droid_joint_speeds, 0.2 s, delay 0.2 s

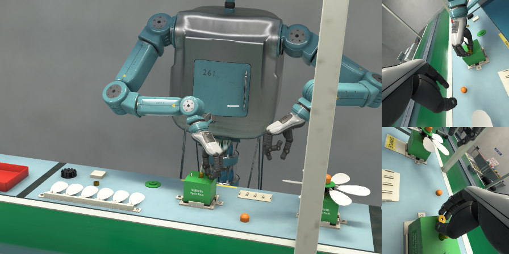R joints 47 22 -78 112 23 -68 38, 372 28 101, 0 -1 -100, 69 73 -1, 15, tips 15 31 123, 23 62 125, 6 61 124. L joints 35 63 -38 119 80 -62 -21, 407 231 204, 1 0 -100, -47 88 0, 16, tips 15 -25 124, 16 -68 125, 7 -44 74. Torso joints 349. Base. Camera 2046 339 810, -93 -21 -31, -24 97 5

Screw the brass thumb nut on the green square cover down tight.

[0.02, 0.00, 0.00, -0.04, 0.09, 0.04, -0.06, 0.88, 0.000, 0.000, 0.000, 0.000, 0.000, 0.000, 0.000, 0.000, 0.000, 0.01, -0.01, 0.00, -0.01, 0.00, -0.01, -0.01, 0.84, 0.000, 0.000, 0.000, 0.000, 0.000, 0.000, 0.000, 0.000, 0.000, 0.000, 0.000, 0.000, 0.00]
